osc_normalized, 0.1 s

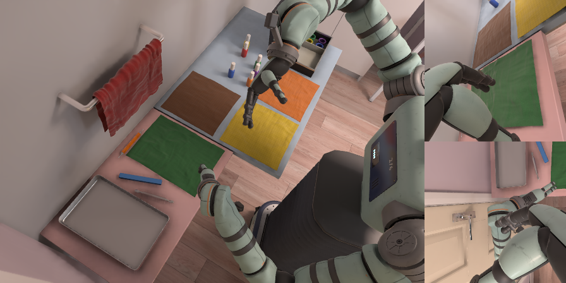R 440 108 517, -31 95 -4, 47 11 -87, 81, tips 13 -10 103, 18 89 104, 3 90 105. L 521 146 133, 14 1 -99, -36 93 -4, 81, tips 13 10 103, 18 -89 104, 3 -90 105. Base. Camera 476 481 969, 7 -51 -86, -94 -31 11

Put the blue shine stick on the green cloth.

[0.144, 0.010, -0.071, 0.253, 0.424, -0.185, -1.00, 0.000, 0.000, 0.000, 0.000, 0.000, 0.000, 0.000, 0.000, 0.000, 0.000, 0.000, 0.000, 0.000, 0.000, 0.000, -1.00, 0.000, 0.000, 0.000, 0.000, 0.000, 0.000, 0.000, 0.000, 0.000, 0.000, 0.000, 0.000]
